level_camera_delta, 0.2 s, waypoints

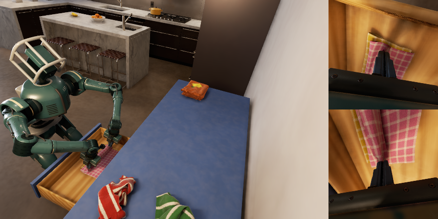R -365 1012 776, -24 97 10, 90 26 -36, 2. L -279 1015 969, -24 97 10, 90 26 -35, 2. Base. Camera 1761, 6 57 82, 100 -10 0

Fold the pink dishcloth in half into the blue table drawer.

R512508495500500501498 L513507495500500500498 B500500500
